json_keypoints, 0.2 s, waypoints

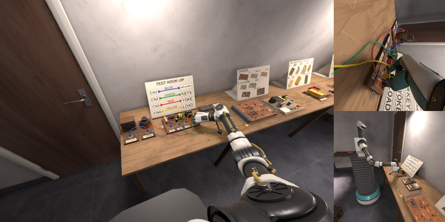R 556 -436 56, 73 -1 -69, 9 99 8, 4, tips 11 35 123, 15 61 125, 6 45 63, -11 43 56, -22 42 51. Base. Head -20 42. Camera 75 -32 694, 69 -25 -68, -34 -94 0
{"arm": {"points": [468.8, -434.1, 138.0, 554.9, -447.5, 54.7, 557.0, -423.9, 56.5], "thumb": [10.8, 34.5, 122.9], "index": [15.4, 61.4, 125.1], "middle": [6.5, 45.2, 62.7], "ring": [-10.6, 43.4, 55.8], "little": [-22.1, 42.1, 51.1]}, "base": [0.0, 0.0, 0.000], "head": [-0.348, 0.734]}

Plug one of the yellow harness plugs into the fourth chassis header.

{"arm": {"points": [469.0, -435.7, 129.8, 554.0, -447.5, 45.3, 556.2, -427.7, 47.1], "thumb": [16.8, 55.5, 114.9], "index": [19.4, 37.4, 115.1], "middle": [6.4, 45.3, 62.7], "ring": [-10.8, 43.7, 55.4], "little": [-21.4, 41.2, 50.7]}, "base": [-0.1, 0.1, 0.000]}
